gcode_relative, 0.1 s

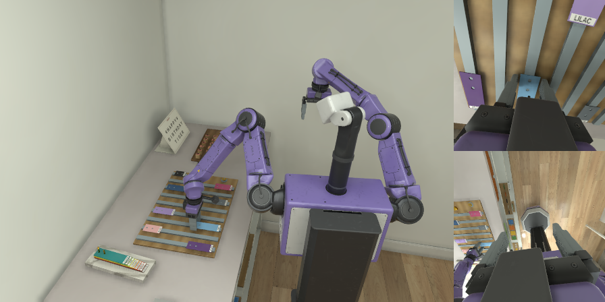R 489 30 1268, 0 0 -100, 0 -100 0, 94. L 200 512 878, 0 0 -100, 99 -12 0, 47. Base. Camera -972 280 1998, 84 7 -54, 9 -100 1

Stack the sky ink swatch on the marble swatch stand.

T2 G91 G1 X0.1 Y-0.3 Z-0.2 A0.0 B0.0 C0.2 S47.1
